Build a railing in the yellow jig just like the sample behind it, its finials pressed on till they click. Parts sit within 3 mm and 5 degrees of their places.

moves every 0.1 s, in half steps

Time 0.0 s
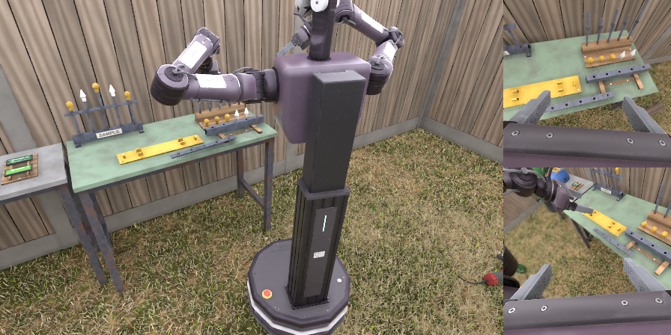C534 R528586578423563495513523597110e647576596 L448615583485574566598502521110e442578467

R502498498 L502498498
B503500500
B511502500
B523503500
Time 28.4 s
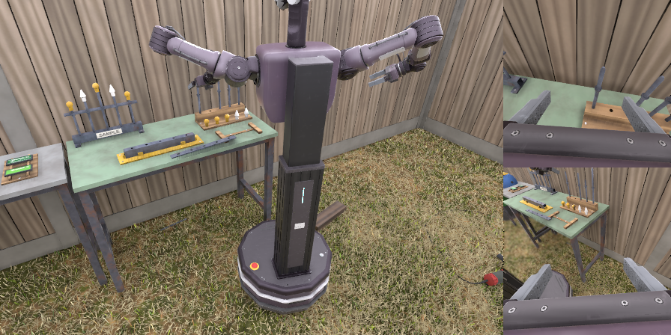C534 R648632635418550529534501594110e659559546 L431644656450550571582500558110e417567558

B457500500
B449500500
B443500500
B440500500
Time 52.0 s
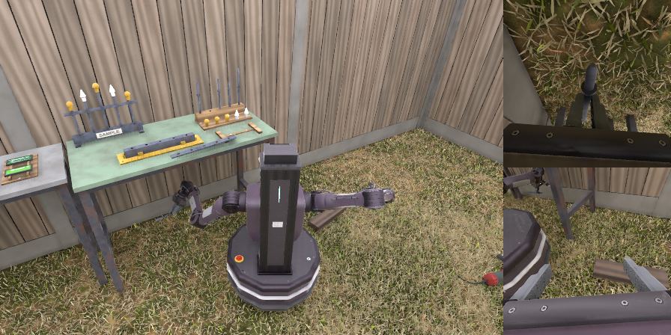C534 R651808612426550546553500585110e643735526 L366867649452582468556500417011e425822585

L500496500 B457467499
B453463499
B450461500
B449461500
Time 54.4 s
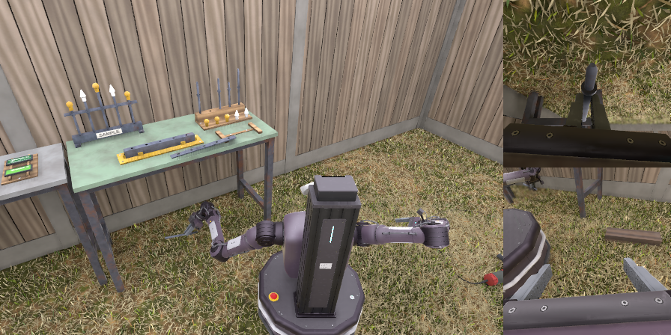C534 R693808556426550546553500585110e684735470 L398855591437572470538494408011e460818523

L473472490476524512500
L477476492474522510500
L481480495472520512500
L484482498472520512500
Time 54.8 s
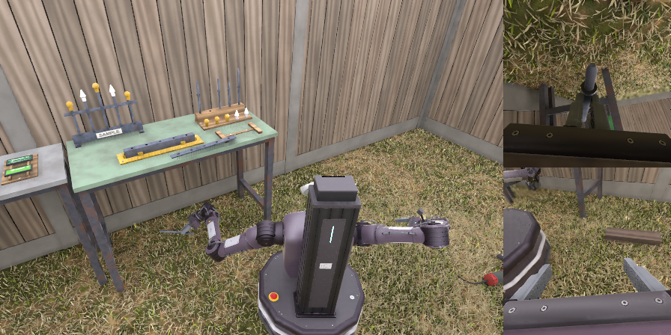C534 R693808556426550546553500585110e684735470 L393850589425557468521475405011e455813520

L486486500472520510500
L486488500472520510500
L488490500470518511500
L490492502470518511500
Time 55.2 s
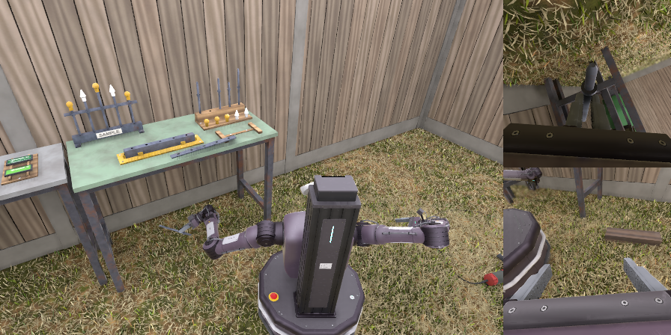C534 R693808556426550546553500585110e684735470 L390848589416544469510455411011e452808520

L491492503470518509500
L493494503470518509500
L493496505470516509500
L495498505470516509500
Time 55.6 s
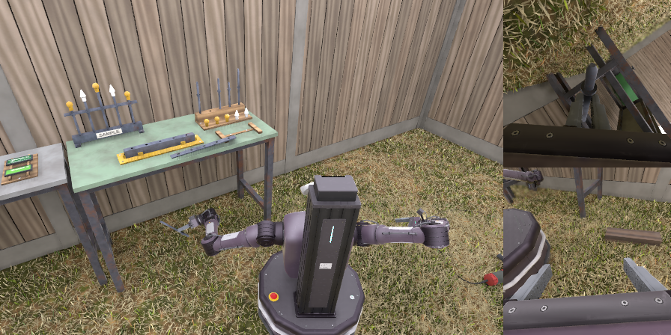C534 R693808556426550546553500585110e684735470 L388847590409530472502435424011e450803521

L495498505470516509500
L495498505468516511500
L495498505468516509500
L497500506470518508500
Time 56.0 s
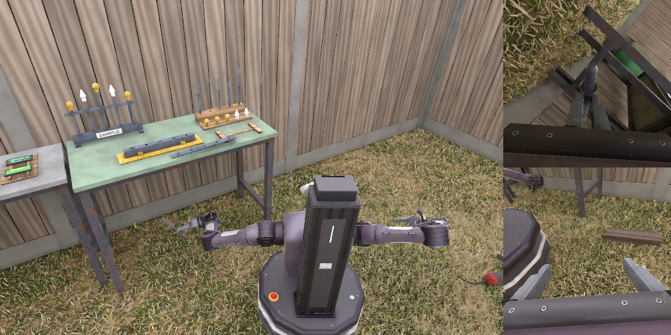C534 R693808556426550546553500585110e684735470 L387848592404517478499419442011e448798523

L497500504470518508500
L496500501469516507500
L496500499469516507500
L496500497469516505500
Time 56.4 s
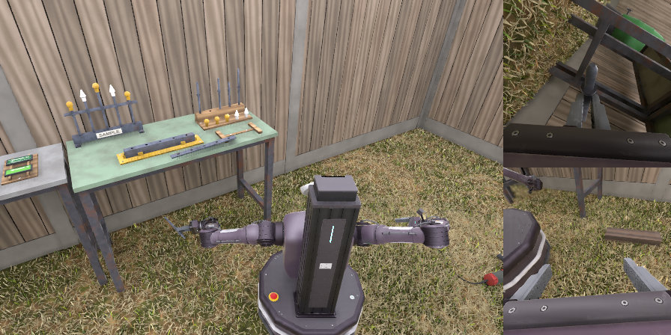C534 R693808556426550546553500585110e684735470 L386848592401509487497408460011e447793524

L497500495469516503500
L495500493469516503500
L495500493467518503500
L495500491467516503500
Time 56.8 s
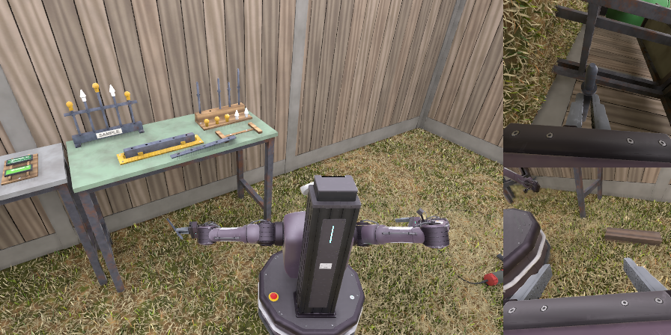C534 R693808556426550546553500585110e684735470 L385849591400504500496401489011e445787523

L498502486467516501500
L497504483468516499500
L495502479468514499500
L496502475468514497500
